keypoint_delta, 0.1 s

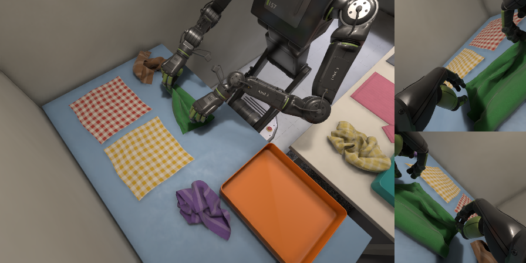R -79 760 627, -24 95 -21, -59 -31 -74, 0, tips 17 45 121, 23 56 124, 6 54 123, -10 43 56, -22 42 51. L 41 767 468, -19 97 -16, 85 25 47, 17, tips 16 -31 124, 25 -63 127, 6 -63 126, -10 -41 64, -21 -39 58. Base. Camera 830, 5 88 46, 100 -5 0

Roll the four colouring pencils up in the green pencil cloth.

R500500500t500507497i499495498m500497498r500500500l500500500 L485505491522503513501503504t499506500i500495500m500495500r500500501l500500502 B500500500
